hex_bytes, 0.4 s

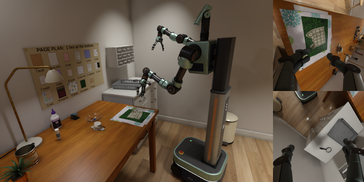R 259 123 1865, -16 99 -2, -93 -16 -33, 126, tips 0 -75 146, 12 74 147, -12 74 147. L -3 480 1270, -36 78 -51, -45 -63 -64, 44, tips 0 31 146, 12 -30 147, -12 -30 147. Base. Camera 640, -2 33 94, 100 6 0

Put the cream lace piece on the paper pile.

8008008008008008000008008008008008008008008008007AF83678A8487877C36DC8008DB7FF8007267FE80072F800800800800
